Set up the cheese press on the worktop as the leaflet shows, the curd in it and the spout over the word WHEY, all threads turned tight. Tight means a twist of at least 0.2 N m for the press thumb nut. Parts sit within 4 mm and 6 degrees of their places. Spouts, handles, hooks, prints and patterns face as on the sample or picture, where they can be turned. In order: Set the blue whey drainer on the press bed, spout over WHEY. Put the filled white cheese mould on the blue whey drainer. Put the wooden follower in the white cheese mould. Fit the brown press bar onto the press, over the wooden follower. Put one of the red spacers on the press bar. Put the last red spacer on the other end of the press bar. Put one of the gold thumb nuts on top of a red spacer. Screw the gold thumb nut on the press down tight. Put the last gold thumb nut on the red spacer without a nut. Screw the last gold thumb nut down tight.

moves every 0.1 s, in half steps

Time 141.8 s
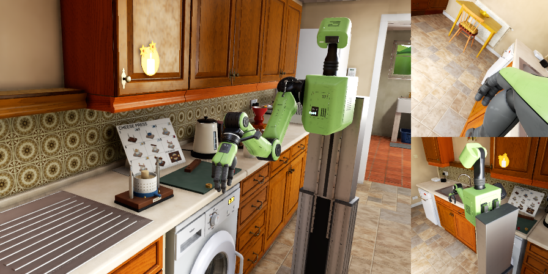C513 R516596512500600500455500411050t515515624i524579625m506579625r490540566e564583585

R499500502 B500500427
B500500422
B500500419
B500500417
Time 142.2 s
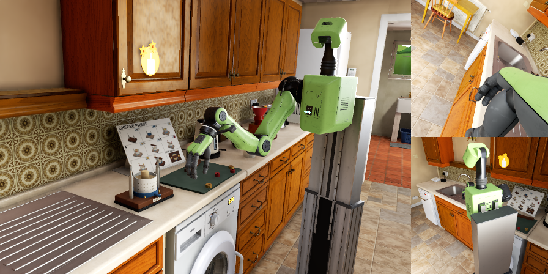C513 R494596542500600500436500423050t515515624i524579625m506579625r490540566e557583603

R501498503 B500500415
B500500413
B500500412
B500500413
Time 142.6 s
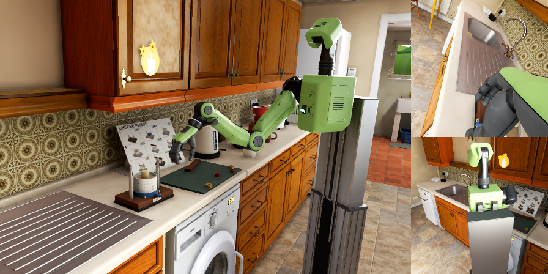C513 R480596576500600500421500439050t515515624i524579625m506579625r490540566e554583624

R500500500 B500500414
B500500416
B500500418
B500500421
